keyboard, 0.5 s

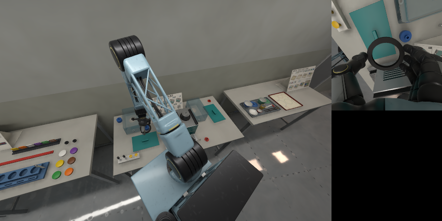R -196 948 558, -1 100 2, 7 -2 100, 99, tips 0 -64 175, 30 51 178, 0 58 178, -30 51 178. Base. Camera 1157, 0 78 63, 100 0 0

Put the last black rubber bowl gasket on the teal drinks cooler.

> d110 r68 w40 q5 x15
